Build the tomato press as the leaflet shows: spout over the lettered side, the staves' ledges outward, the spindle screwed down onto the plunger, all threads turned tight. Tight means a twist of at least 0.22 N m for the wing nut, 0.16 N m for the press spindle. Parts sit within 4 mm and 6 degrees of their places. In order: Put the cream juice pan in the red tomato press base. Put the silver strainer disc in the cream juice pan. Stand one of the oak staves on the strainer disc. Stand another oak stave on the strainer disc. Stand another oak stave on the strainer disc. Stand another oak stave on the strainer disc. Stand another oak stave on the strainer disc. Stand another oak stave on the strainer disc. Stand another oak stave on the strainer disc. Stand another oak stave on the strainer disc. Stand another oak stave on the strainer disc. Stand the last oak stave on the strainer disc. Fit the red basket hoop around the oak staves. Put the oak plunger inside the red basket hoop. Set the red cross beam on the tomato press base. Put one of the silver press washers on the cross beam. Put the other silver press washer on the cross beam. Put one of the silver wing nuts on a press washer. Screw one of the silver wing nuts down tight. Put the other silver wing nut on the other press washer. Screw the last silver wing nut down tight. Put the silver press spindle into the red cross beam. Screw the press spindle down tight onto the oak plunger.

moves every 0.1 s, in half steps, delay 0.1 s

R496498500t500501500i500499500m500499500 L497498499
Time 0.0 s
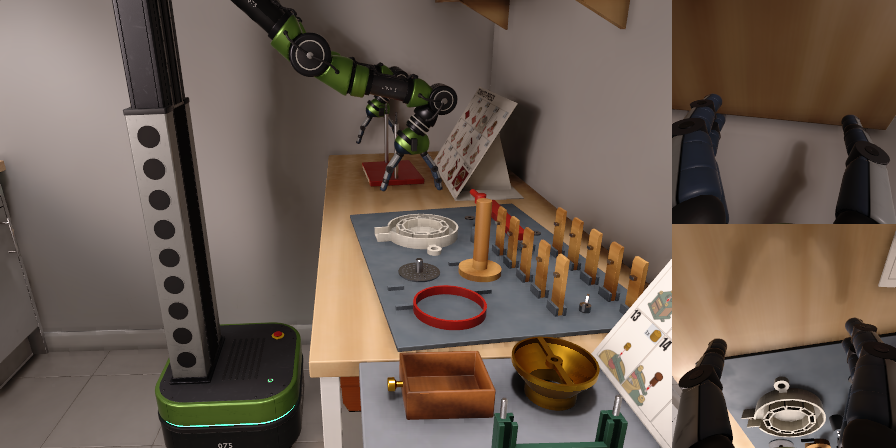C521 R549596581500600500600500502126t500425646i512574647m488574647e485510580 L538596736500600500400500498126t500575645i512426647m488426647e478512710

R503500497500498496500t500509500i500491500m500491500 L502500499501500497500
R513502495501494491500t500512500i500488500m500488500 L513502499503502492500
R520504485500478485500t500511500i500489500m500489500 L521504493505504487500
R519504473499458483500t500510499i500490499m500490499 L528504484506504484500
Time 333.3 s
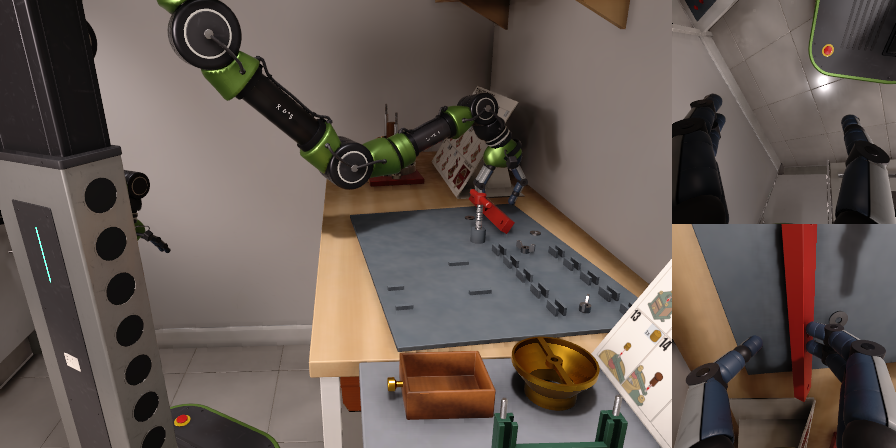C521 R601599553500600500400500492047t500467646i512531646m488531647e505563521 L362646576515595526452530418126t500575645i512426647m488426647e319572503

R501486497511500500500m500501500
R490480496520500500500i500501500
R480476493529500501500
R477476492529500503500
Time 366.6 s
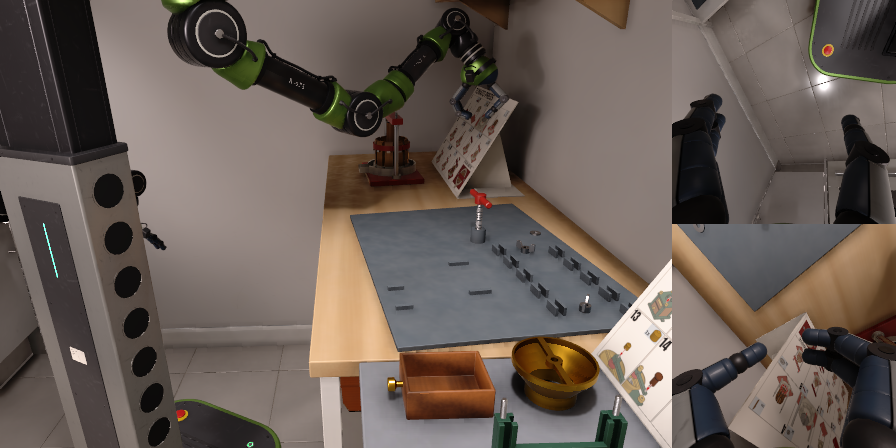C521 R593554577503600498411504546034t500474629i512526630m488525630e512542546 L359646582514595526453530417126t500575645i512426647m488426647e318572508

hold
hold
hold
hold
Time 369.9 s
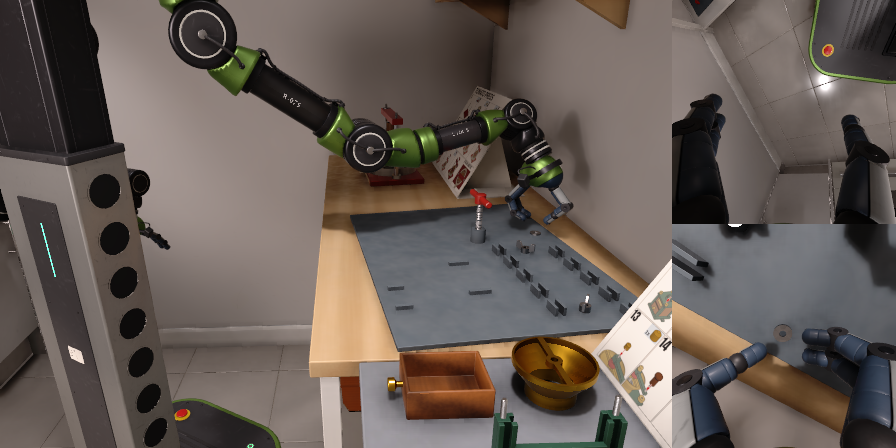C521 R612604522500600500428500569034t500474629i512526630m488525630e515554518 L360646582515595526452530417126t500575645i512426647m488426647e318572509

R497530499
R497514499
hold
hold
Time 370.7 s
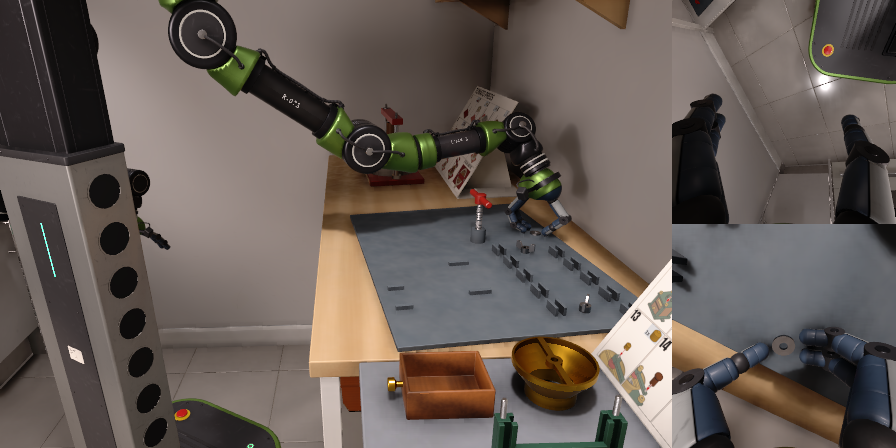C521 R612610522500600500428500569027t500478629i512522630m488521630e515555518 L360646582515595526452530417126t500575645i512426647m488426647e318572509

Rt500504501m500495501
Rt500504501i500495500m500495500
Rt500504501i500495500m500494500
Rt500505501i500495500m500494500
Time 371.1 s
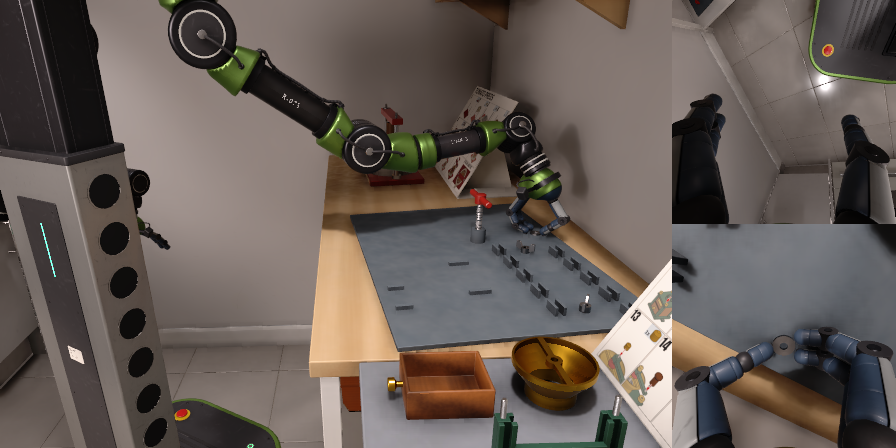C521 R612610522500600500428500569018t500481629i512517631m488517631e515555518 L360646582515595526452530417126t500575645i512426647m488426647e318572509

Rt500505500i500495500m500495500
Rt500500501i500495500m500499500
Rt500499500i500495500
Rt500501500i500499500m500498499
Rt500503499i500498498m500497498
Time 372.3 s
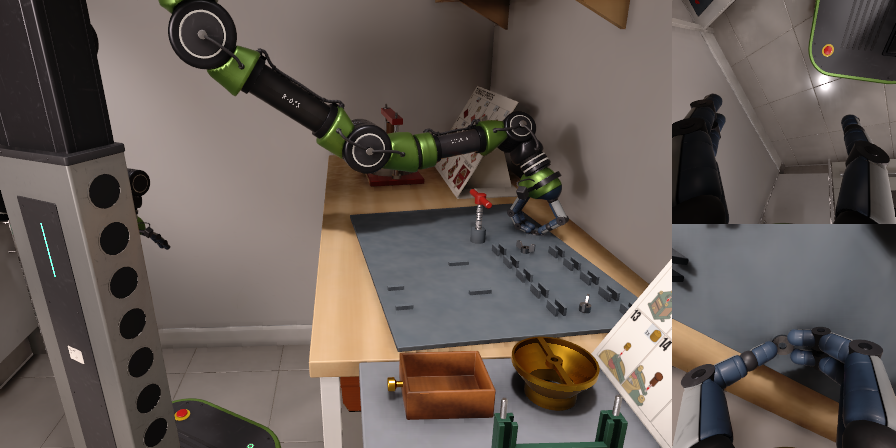C521 R612609522500600500428500569011t500485630i512512631m488513631e515555518 L360646582515595526452530417126t500575645i512426647m488426647e318572509

R496472500
hold
R497488499
Rt500504497i500498499
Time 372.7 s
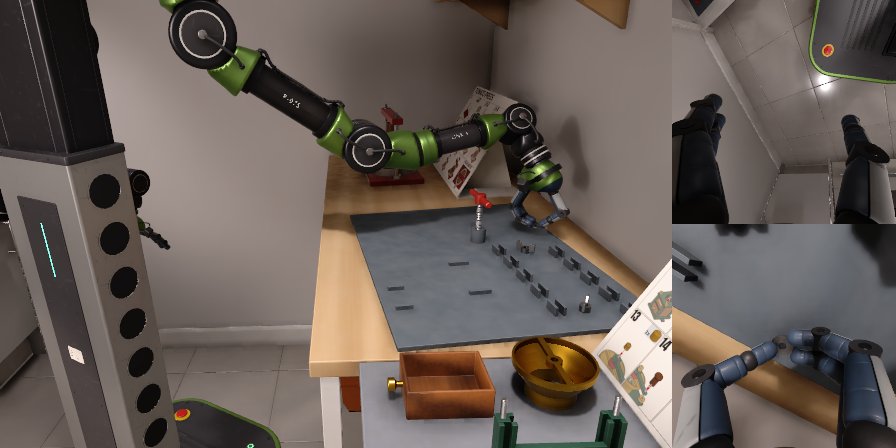C521 R612605522500600500428500569011t500484630i512512630m488513631e515555518 L360646582515595526452530417126t500575645i512426647m488426647e318572509

hold
hold
hold
hold
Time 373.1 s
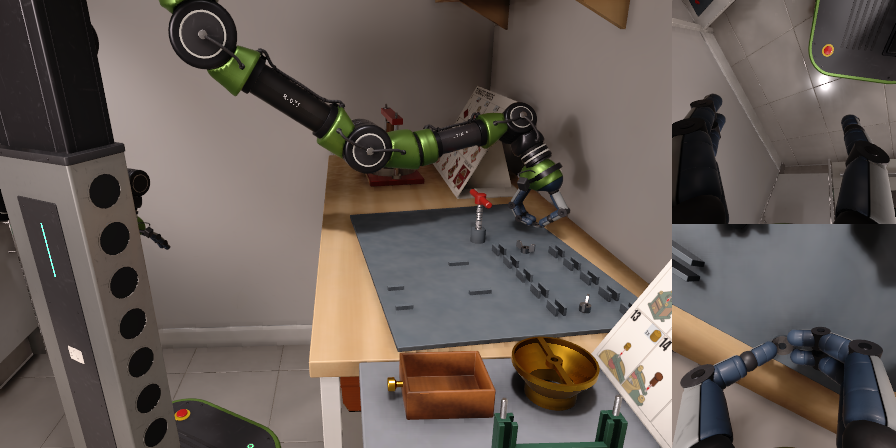C521 R612605522500600500428500569011t500484629i512512631m488513631e515555518 L360646582515595526452530417126t500575645i512426647m488426647e318572509

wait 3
R487488516502498499500t500505498i500499500
R477478538501496497500
R457462572499490498500
R440450601499486498500t500503498i500499500
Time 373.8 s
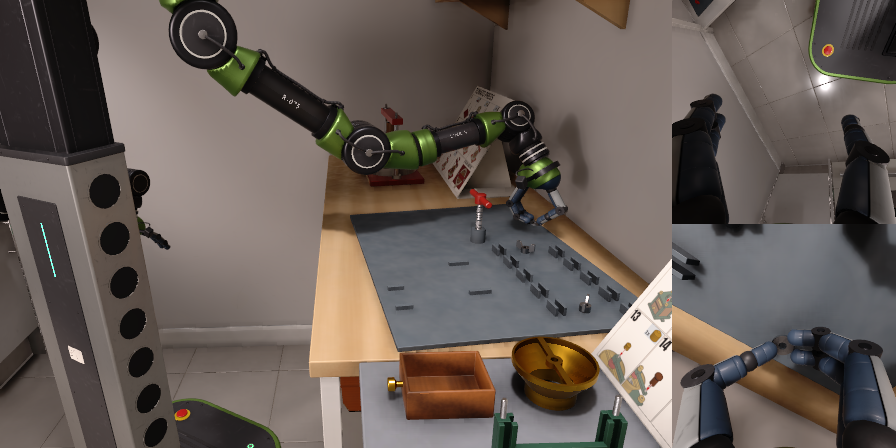C521 R611604524500600500427500568011t500485629i512512631m488514631e514556518 L360646582515595526452530417126t500575645i512426647m488426647e318572509

R424440625499484498500
R417434634499484498500t500504498
R415432638500482500500
R415432638500482500500
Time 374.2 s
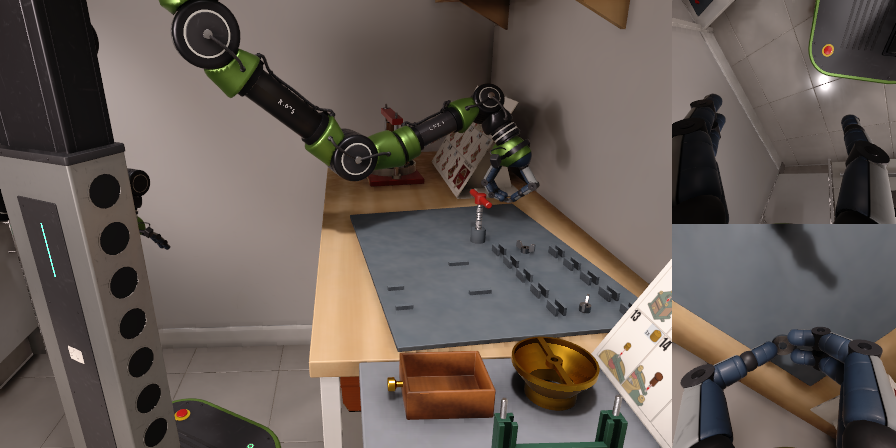C521 R598593547502600500421502561011t500485629i512512631m488514631e505562529 L360646582515595526452530417126t500575645i512426647m488426647e318572509

R415430640500482500500
R413430640500482500500
R413430640500482500500
R413432640500482500500
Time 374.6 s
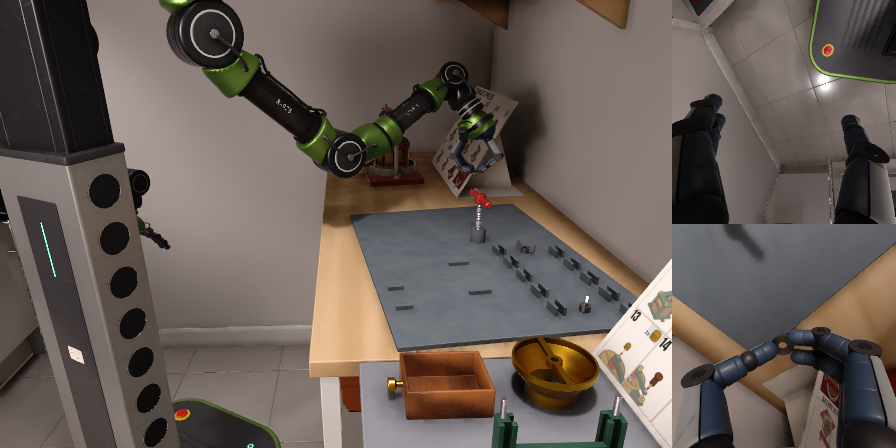C521 R586583568503600500415503553011t500485629i512512631m488514631e501562537 L360646582515595526452530417126t500575645i512426647m488426647e317572509

R415432640501482497500
R415432640501482497500t500503498
R415432640502480499500
R415432640500480500500
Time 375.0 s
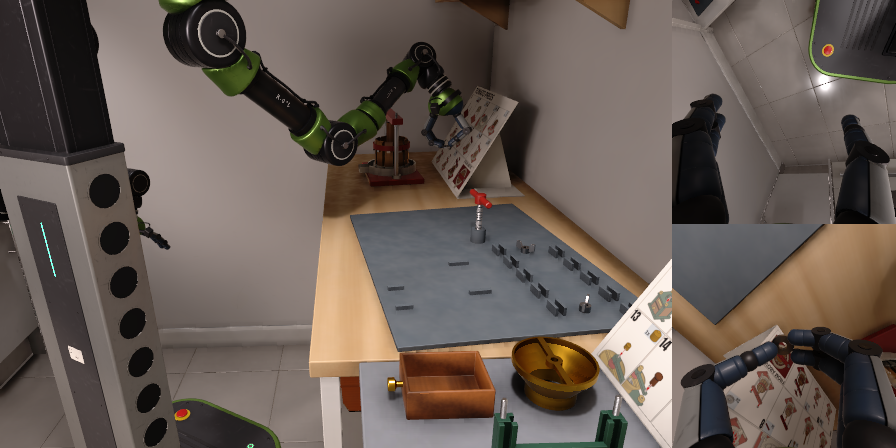C521 R571572592504600500410504544011t500485629i512512631m488514631e496558550 L360646582515595526452530417126t500575645i512426647m488426647e317572509

R415432638500482500500
R415432638499482498500
R417434634499482498500
R423438626501484497500
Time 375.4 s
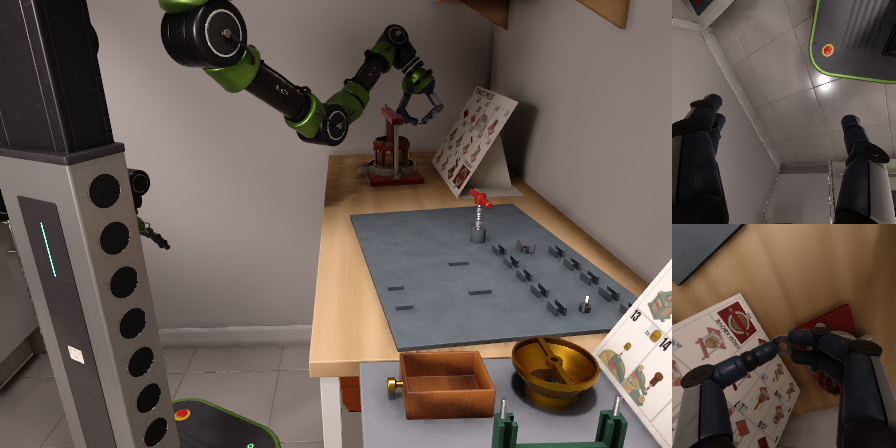C521 R555559620505600500405505532011t500485629i512512631m488514631e490546568 L360646582515595526452530417126t500575645i512426647m488426647e317572509

R436448601502486499500
R451462570502490499500
R474478537
R488490514
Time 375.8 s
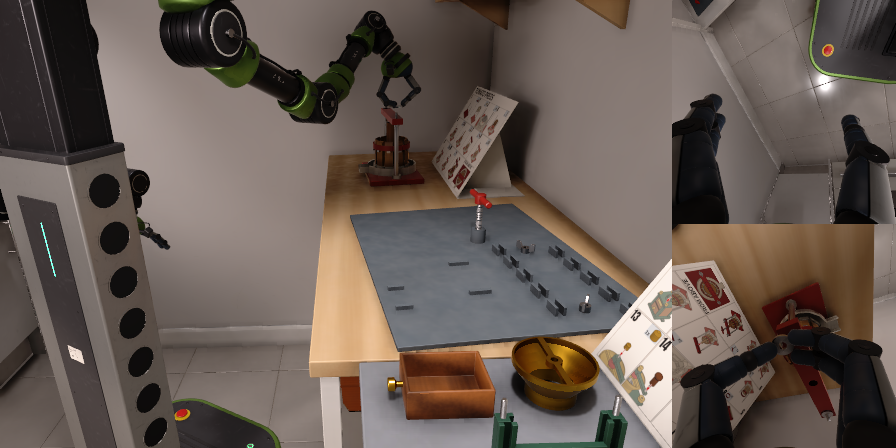C521 R545551637506600500403505524011t500485629i512512631m488514631e485537576 L360646582515595526452530417126t500575645i512426647m488426647e317572509

hold
hold
hold
hold
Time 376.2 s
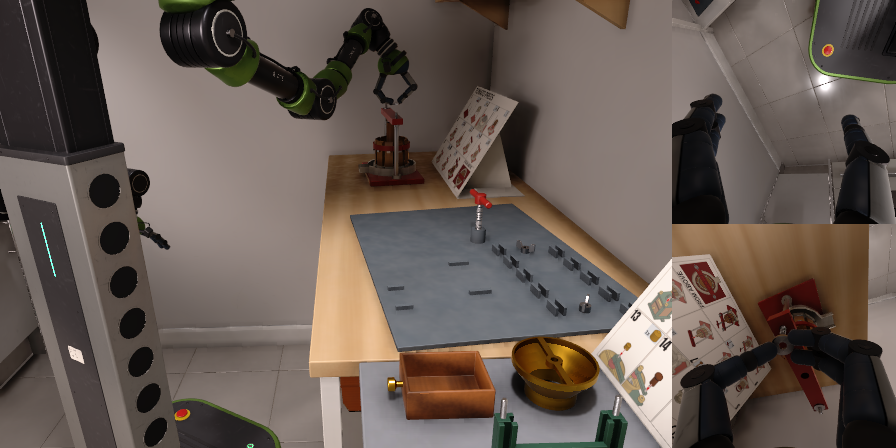C521 R544550638506600501403505524011t500485629i512512631m488514631e485537576 L360646582515595526452530417126t500575645i512426647m488426647e317572509

hold
R501500497
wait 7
R499504498499500503500
R499512498497500503500
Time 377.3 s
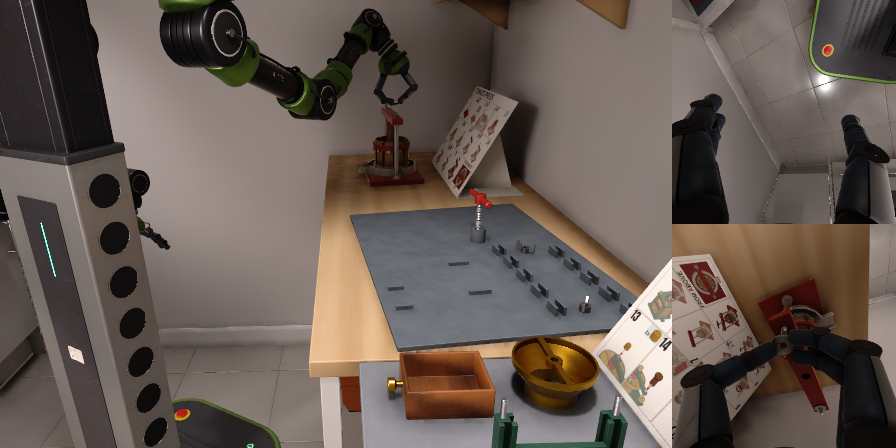C521 R545551638506600501403505524011t500485629i512512631m488514631e486537576 L360646582515595526452530417126t500575645i512426647m488426647e317572509

R500522500496500506500
R500528500494500507500
R500528500
R499526498497500503500
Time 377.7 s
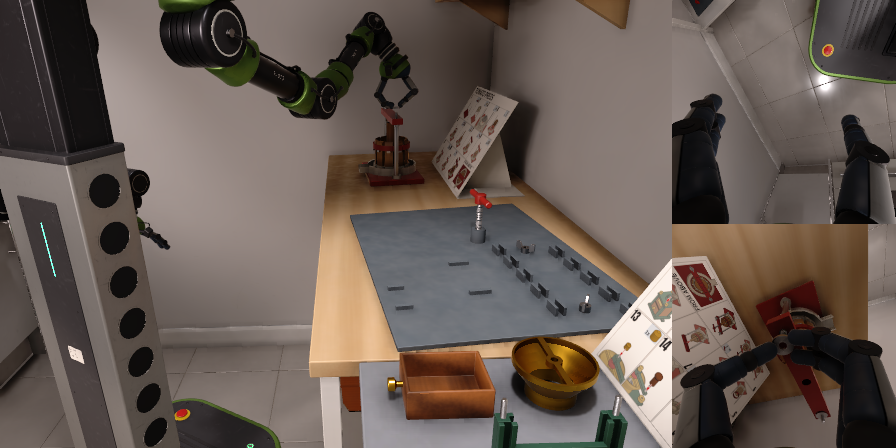C521 R545554638503600498403503524011t500485629i512512631m488514631e486536576 L360646582515595526452530417126t500575645i512426647m488426647e317572509

R499524498
R499524498
R497520499
R497514499
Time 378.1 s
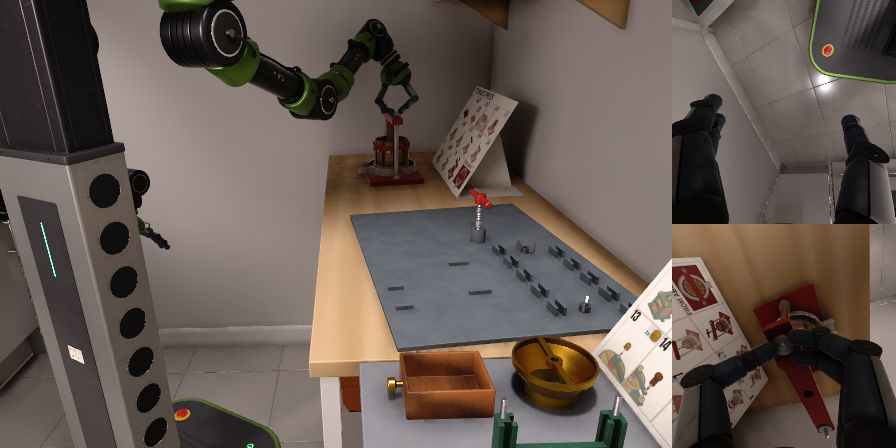C521 R545559638501600497403502524011t500485629i512512631m488514631e486537576 L360646582515595526452530417126t500575645i512426647m488426647e317572509

R497508499
hold
hold
Rt500502500m500498499
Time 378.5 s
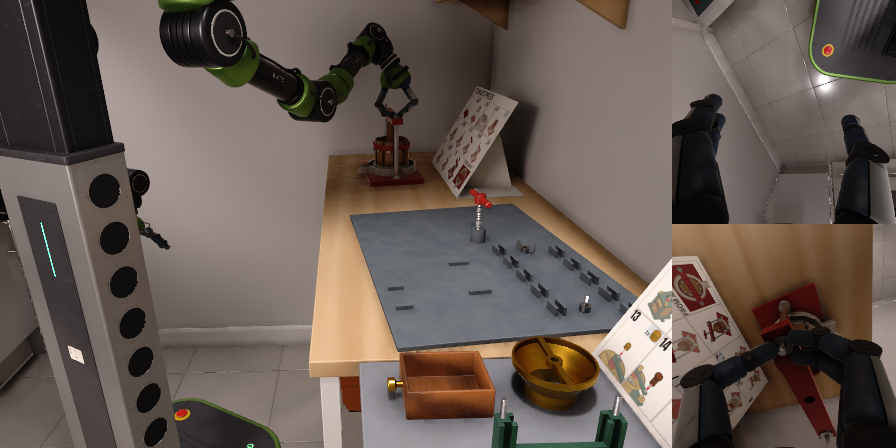C521 R545561638501600497403502524011t500485629i512512631m488514632e486538576 L360646582515595526452530417126t500575645i512426647m488426647e317572509

Rt500500501i500501500m500500501
Rt500498500i500502500m500502500
Rt500497500i500503500m500503500
Rt500495500i500504500m500505500
Rt500491500i500510499m500510500
Rt500488501i500512500m500513500
Rt500488501i500509500m500513500
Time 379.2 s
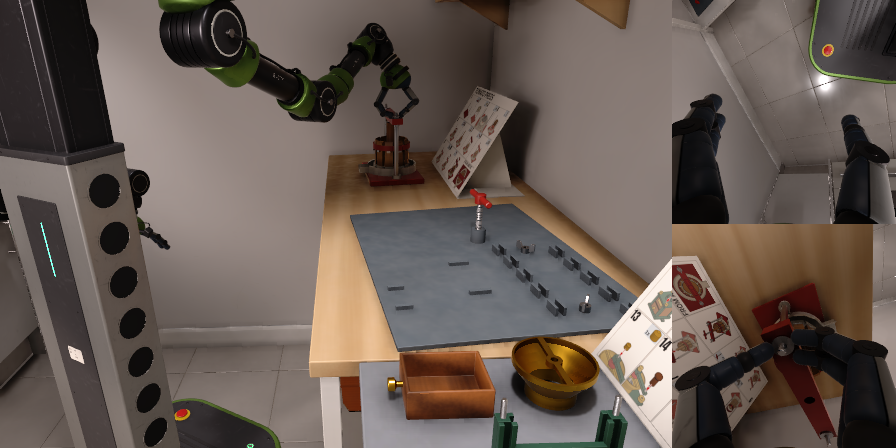C521 R545561638501600497403502524023t500478629i512519631m488519630e486538576 L360646582515595526452530417126t500575645i512426647m488426647e317572509

Rt500494501i500504500m500510500
Rt500501500m500505500
R499494498m500498500
R499486498t500503500
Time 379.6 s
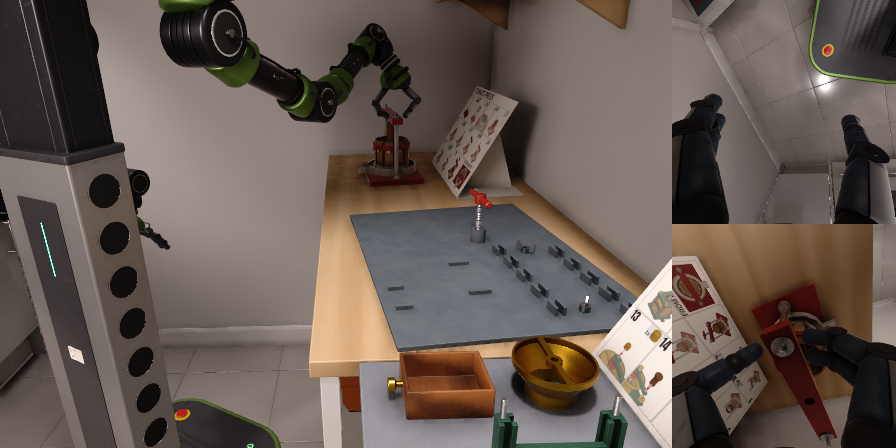C521 R545561638501600497403502524040t500471630i512525631m488530630e486538575 L360646582515595526452530417126t500575645i512426647m488426647e317572509

R499478498m500496501
R498470496t500501500m500498500
R498468496
R499472498m500499500
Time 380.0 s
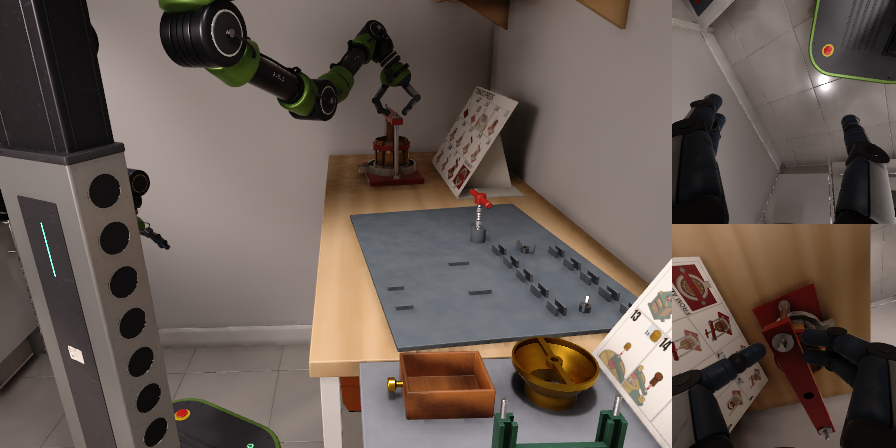C521 R545558638501600497403502524035t500473630i512525631m488526631e486536576 L360646582515595526452530417126t500575645i512426647m488426647e317572509

R499480498
R499488498
hold
hold
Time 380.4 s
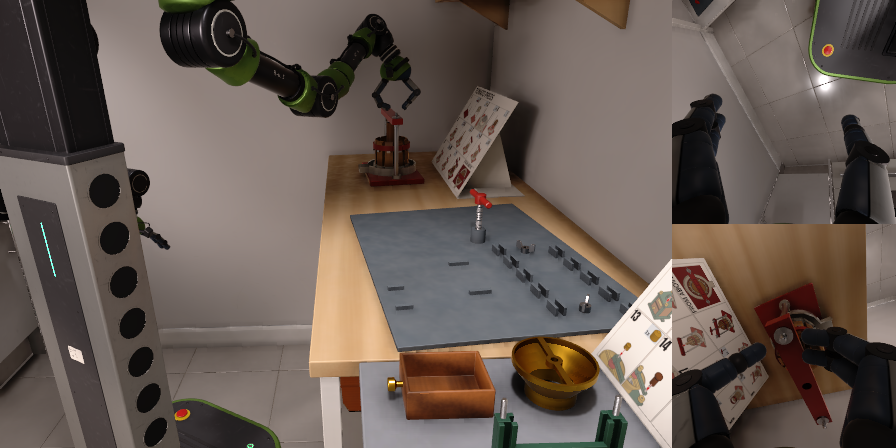C521 R545555638501600497403502524034t500474630i512525631m488525631e486535577 L360646582515595526452530417126t500575645i512426647m488426647e317572509

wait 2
Rt500494506i500506506m500506506
Rt500479515i500521514m500521514
Rt500462516i500538516m500538516
Rt500462510i500541509m500541509
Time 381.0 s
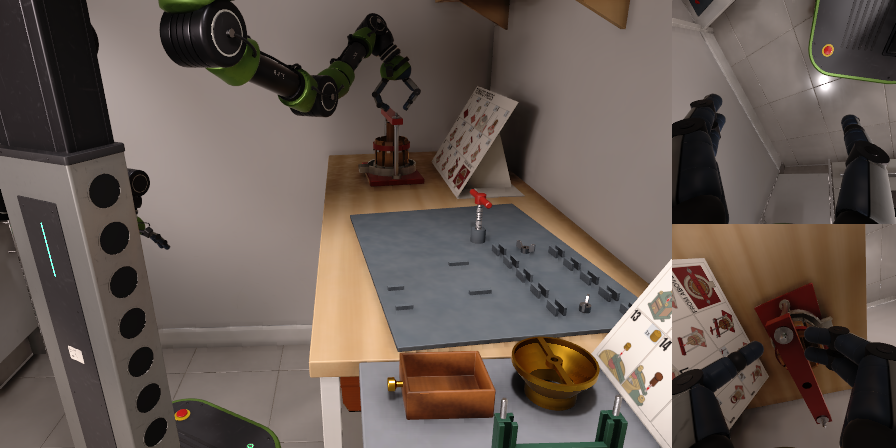C521 R545554638501600497403502524060t500461640i512538641m488538641e486535577 L360646582515595526452530417126t500575645i512426647m488426647e317572509

hold
Rt500486499i500513499m500513499
hold
hold
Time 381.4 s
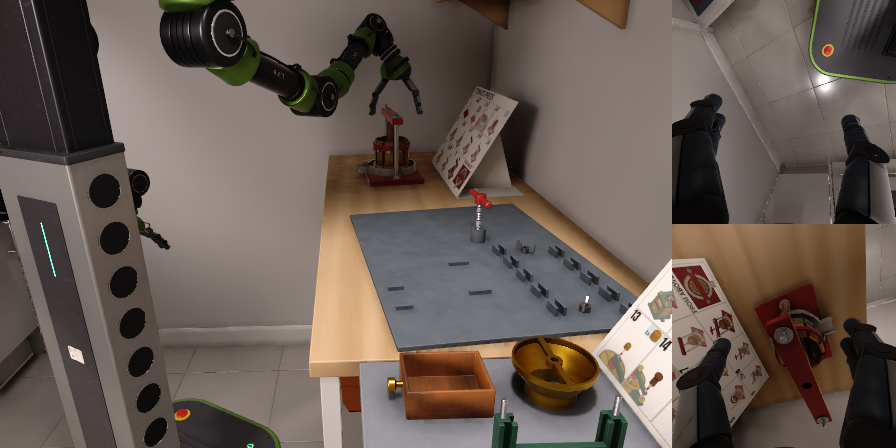C521 R545554638501600497403502524126t500427646i512573647m488573646e486535577 L360646582515595526452530417126t500575645i512426647m488426647e317572509

R500482496t500504500i500496500m500495500
R502464488t500512500i500488500m500488500
R512446467500504500500m500488500
R524444438500508500500t500510499i500490499m500489499
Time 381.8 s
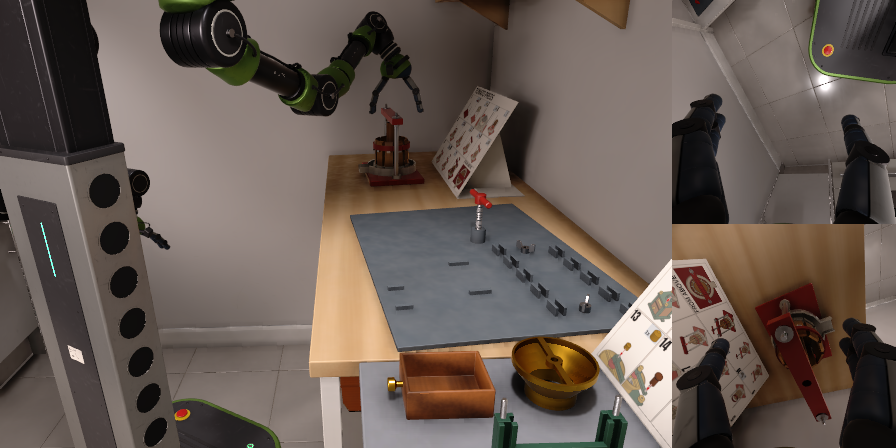C521 R545551637501600497403502524115t500433646i512566647m488565647e487534577 L360646582515595526452530417126t500575645i512426647m488426647e317572509

R539462401500512500500t500510500i500489500m500489500
R551486373501514502500t500511500i500489500m500488500
R556510355501514502500t500512500i500488500m500488500
R560522347499516503500t500511500i500489500m500488500
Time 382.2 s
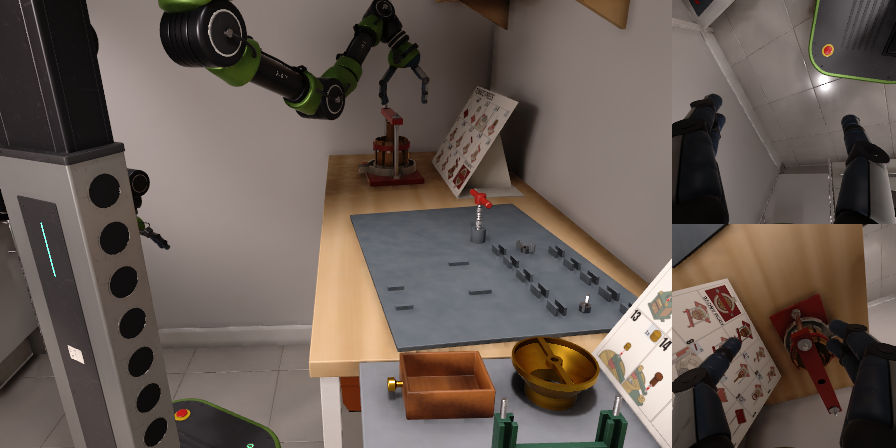C521 R551545624501600498404502529093t500444646i512554647m488554647e492538572 L360646582515595526452530417126t500575645i512426647m488426647e317572509

R557530346498516501500t500511500i500488500m500488500
R557534346498518501500t500511500i500488500m500488500
R555536347500518500500t500511500i500488500m500488500
R556536349500518500500t500512500i500488500m500488500
